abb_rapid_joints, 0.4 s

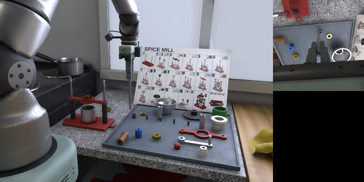R joints 11 32 5 98 -3 50 86, 571 -66 188, 0 0 -100, 100 0 0, 7. Torso joints 564. Camera -289 -352 414, 91 27 -30, 29 -96 1
MoveAbsJ [10.5,32.4,4.6,97.9,-3.4,49.6,85.8], vmax, fine, tool0;
g_MoveTo 7.5;
Set_torso [563.8];

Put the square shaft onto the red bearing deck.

MoveAbsJ [4.1,23.6,5.4,104.4,-2.8,52.1,92.7], vmax, fine, tool0;
g_MoveTo 0.3;
